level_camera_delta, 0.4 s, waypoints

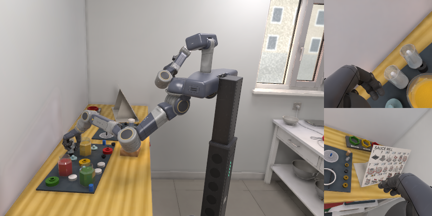R 62 337 1767, 0 100 0, -85 0 52, 96, tips 15 -12 123, 21 106 124, 4 106 125, -13 107 122, -28 104 102. L -465 660 1258, 0 100 0, 99 0 -13, 24, tips 15 -27 125, 23 -66 125, 7 -67 125, -10 -40 66, -21 -39 60. Base. Camera 739, 2 30 95, 100 -6 0

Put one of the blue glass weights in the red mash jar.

R500500500 L497543500500497500501t500500500i500500500m500500500r500500500l499500500 B500500500
